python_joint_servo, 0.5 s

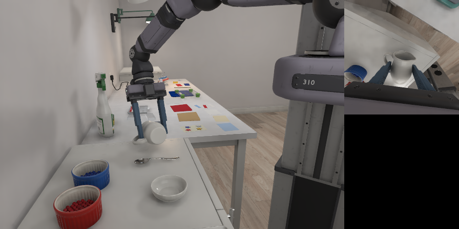R joints 90 73 55 11 72 -158, 105 -465 57, 18 33 -93, -89 46 0, 74. Torso joints 880. Camera 627 27 338, -75 -59 -29, -61 79 -2
arm.servo_j([1.576, 1.274, 0.957, 0.184, 1.261, -2.758])
arm.gripper.move(0.074)
torso.move(0.880)

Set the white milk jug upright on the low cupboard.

arm.servo_j([1.577, 1.203, 1.026, 0.184, 1.267, -2.760])
arm.gripper.move(0.064)
